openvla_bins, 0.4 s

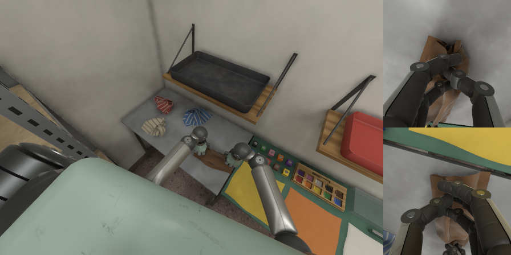R 232 195 833, 3 39 92, -34 87 -36, 0, tips 0 0 141, 23 -4 142, 0 14 148, -23 -4 142. L 58 147 882, 7 50 86, 25 -85 47, 0, tips 0 3 142, 23 12 141, 0 -13 149, -23 9 141. Base. Head 23 54. Camera 842, 0 -58 -81

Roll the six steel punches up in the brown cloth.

128 131 131 124 128 127 0 128 128 128 128 128 128 128 128 128 128 128 128 128 131 132 125 125 129 0 128 128 128 128 128 128 128 128 128 128 128 128 128 128 128 128 128
